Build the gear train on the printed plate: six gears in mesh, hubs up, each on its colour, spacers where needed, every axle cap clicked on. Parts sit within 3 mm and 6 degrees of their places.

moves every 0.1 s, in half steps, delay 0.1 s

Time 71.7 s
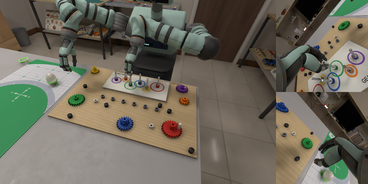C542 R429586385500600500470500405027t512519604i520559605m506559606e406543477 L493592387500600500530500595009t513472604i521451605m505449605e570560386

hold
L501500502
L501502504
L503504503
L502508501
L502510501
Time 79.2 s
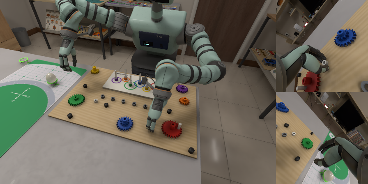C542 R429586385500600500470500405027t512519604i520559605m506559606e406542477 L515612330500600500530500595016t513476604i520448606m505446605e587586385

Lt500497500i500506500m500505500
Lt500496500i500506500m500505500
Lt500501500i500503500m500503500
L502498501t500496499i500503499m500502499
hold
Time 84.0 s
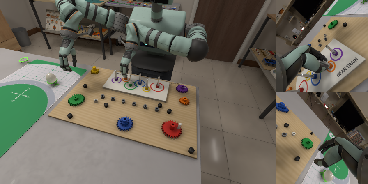C542 R429586385500600500470500405027t512519604i520559605m506559606e406543477 L486604398500600500530500595009t513474605i520454606m505451606e561564388

hold
hold
hold
Lt500497499i500502499m500501499
Lt499500500i500501500m500501500
Lt500501500i500499500m500499500
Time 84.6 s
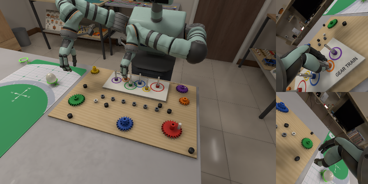C542 R429586385500600500470500405027t512519604i520559605m506559606e406543477 L487605399500600500530500595009t513474605i520454606m505452606e561565388

Lt500502500i500498500m500498500
Lt500502500i500497500m500497500
Lt500503500i500496500m500496500
Lt500507500i499488500m500491500
Lt500506499i499489499
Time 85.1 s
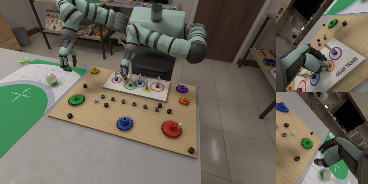C542 R429586385500600500470500405027t512519604i520559605m506559606e406543477 L487605398500600500530500595015t513477605i520451606m505449606e561566388

Lt500503499i500492499
hold
Lt500499500
hold
L502484501i500499500m500499499
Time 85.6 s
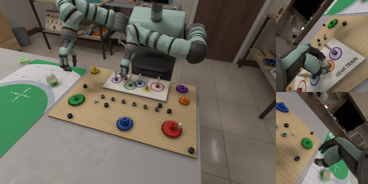C542 R429586385500600500470500405027t512519604i520559605m506559606e406543477 L487605398500600500530500595028t513481604i520441605m505441606e561565388

L502458501499500498500m500499500
L515436494m500499500
L536426479
L556430463e562482490
L571444450
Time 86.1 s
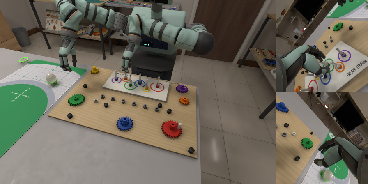C542 R429586385500600500470500405027t512519604i520559605m506559606e406543477 L491591395500600500530500595029t513481604i520440605m505440605e565557388

L579460443
L585470440
R504492499 L585476440e586532494
R511482495 L586482439
R526490482501500502500 L586486439
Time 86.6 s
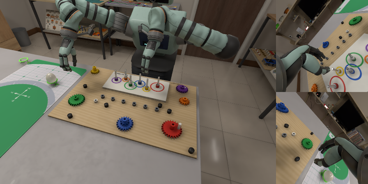C542 R430586385500600500470500405027t512519604i520559605m506559606e406542477 L513583378500600500530500595029t513481604i520440605m505440605e588558386

R548508463 L586490439
R561526451 L586494437e570540513
R565538445 L586498437e563542515
R565546445 L586502437e558536519
R566550447 L586504439e554536522
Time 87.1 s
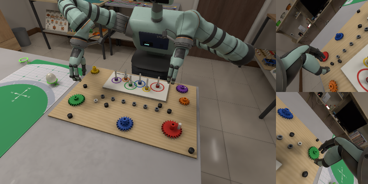C542 R443592373500600501470501405027t512519604i520559605m506559606e412541462 L536582360500600500530500595029t513481604i520440605m505440605e610567389

R559548453 L582506445
R549546461 L573510450
R534540473 L552514464
R515528487 L526514482
R503518497 L509510495
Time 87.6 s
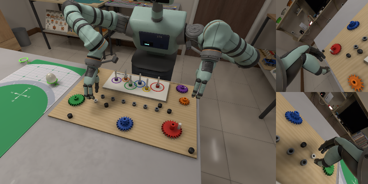C542 R456605361499600501470500405027t512519604i520559605m506559606e421545446 L555585346500600500530500595029t513481604i520440605m505440605e623574395

R501512502
R499508504
R499504502
hold
R501498502
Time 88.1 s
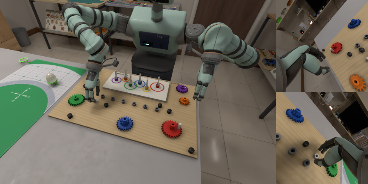C542 R456608361500600500470500405027t512519604i520559605m506559606e422547445 L555586346500600500530500595029t513481604i520440605m505440605e624575395

L501496502
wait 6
L499496502
R497498503 L497496503
hold
hold
hold
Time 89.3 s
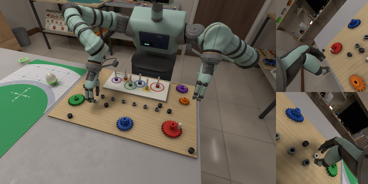C542 R456608361500600500470500405027t512519604i520559605m506559606e421547445 L555586346500600500530500595029t513481604i520440605m505440605e623575395

R501504504
R501512504
R499514504499500498500
R499512502
R499506502500500500500
R501502502
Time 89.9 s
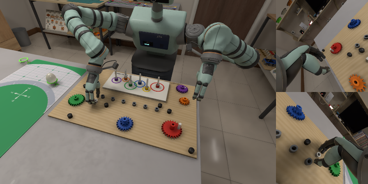C542 R456612361500600500470500405027t512519604i520559605m506559606e421549444 L555586346500600500530500595029t513481604i520440605m505440605e623575395

hold
hold
Rt500503500i500498500m500497500
Rt500505500i500495500m500494500
hold
Rt500504500i500495500m500494500
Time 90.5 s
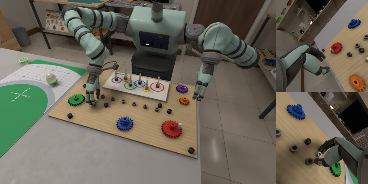C542 R456612361500600500470500405023t512521604i520558605m506557606e421549444 L555586346500600500530500595029t513481604i520440605m505440605e623575395

Rt500504500i500495500m500494500
Ri500495500m500494500
Rt500504500i500495500m500494499
Rt500504500i500495500m500494499
Rt500501500i500499500m500499500
